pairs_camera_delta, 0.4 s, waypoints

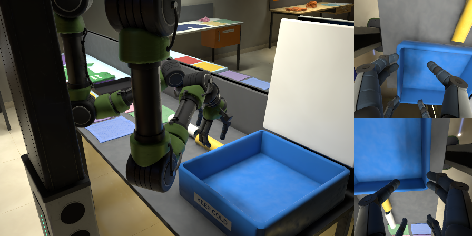R 133 75 1134, 4 91 42, -81 28 -51, 56, tips 0 -37 145, 12 36 146, -12 36 147. L 52 28 1239, 4 90 43, 81 -27 51, 59, tips 0 39 146, 12 -37 146, -12 -38 147. Base. Camera 1644, -4 -91 -42

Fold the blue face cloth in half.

R: position x=+0 y=+0 z=+0 rotation rx=+0.2 ry=+0.0 rz=-0.2 grip=-1 thumb thumb_x=+0 thumb_y=+0 thumb_z=+0 index index_x=+0 index_y=+0 index_z=+0 middle middle_x=+0 middle_y=+0 middle_z=+0 | L: position x=+0 y=+0 z=+0 rotation rx=-0.1 ry=+0.0 rz=+0.0 grip=+1 thumb thumb_x=+0 thumb_y=+0 thumb_z=+0 index index_x=+0 index_y=+0 index_z=+0 middle middle_x=+0 middle_y=+0 middle_z=+0 | base forward=-4 left=+74 turn_left=+0.0
